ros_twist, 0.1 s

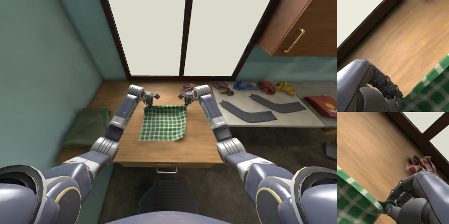R 649 -137 826, -2 0 -100, 98 18 -3, 0, tips 18 52 122, 22 66 125, 3 60 125, -13 59 122, -28 61 109. L 648 131 825, -3 0 -100, -98 17 3, 0, tips 16 -41 125, 22 -53 127, 6 -51 126, -13 -47 122, -28 -49 109. Base. Head 0 52. Camera 110 0 1429, 61 0 -79, 0 -100 0

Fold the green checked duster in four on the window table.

right_twist: {linear: {x: 0.065, y: 0.002, z: -0.069}, angular: {x: -0.02, y: 0.28, z: 0.02}}
right_gripper: {position: 0.000}
right_thumb: {thumb_x: 0.000, thumb_y: 0.000, thumb_z: 0.000}
right_index: {index_x: 0.000, index_y: 0.000, index_z: 0.000}
right_middle: {middle_x: 0.000, middle_y: 0.000, middle_z: 0.000}
right_ring: {ring_x: 0.000, ring_y: 0.000, ring_z: 0.000}
right_little: {little_x: 0.000, little_y: 0.000, little_z: 0.000}
left_twist: {linear: {x: 0.071, y: -0.001, z: -0.073}, angular: {x: 0.11, y: 0.21, z: 0.01}}
left_gripper: {position: 0.000}
left_thumb: {thumb_x: 0.000, thumb_y: 0.000, thumb_z: 0.000}
left_index: {index_x: 0.000, index_y: 0.000, index_z: 0.000}
left_middle: {middle_x: 0.000, middle_y: 0.000, middle_z: 0.000}
left_ring: {ring_x: 0.000, ring_y: 0.000, ring_z: 0.000}
left_little: {little_x: 0.000, little_y: 0.000, little_z: 0.000}
cmd_vel: {linear: {x: 0.000, y: 0.000}, angular: {z: 0.00}}
head: {pan: 0.00, tilt: 0.00}
